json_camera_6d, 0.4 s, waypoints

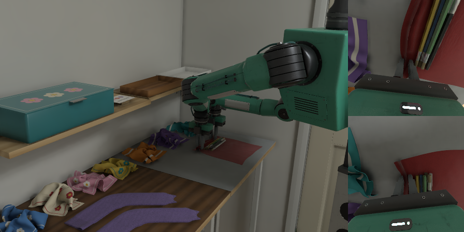R 208 110 1950, -2 95 30, 87 16 -46, 13. L 128 149 1818, -3 96 29, 87 17 -47, 13. Base. Camera 689, 3 -95 -30
{"right": {"position": [0.208, 0.110, 1.950], "rotation": [0.489, -0.256, 0.834, 0.872, 0.163, -0.462], "gripper": 0.013}, "left": {"position": [0.128, 0.149, 1.818], "rotation": [0.495, -0.243, 0.835, 0.869, 0.167, -0.466], "gripper": 0.013}, "base": [0.000, 0.000, 0.000]}

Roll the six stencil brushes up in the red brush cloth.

{"right": {"position": [0.212, 0.112, 1.948], "rotation": [0.494, -0.257, 0.831, 0.869, 0.158, -0.468], "gripper": 0.006}, "left": {"position": [0.133, 0.152, 1.815], "rotation": [0.496, -0.241, 0.834, 0.868, 0.170, -0.466], "gripper": 0.006}, "base": [0.000, 0.000, 0.000]}
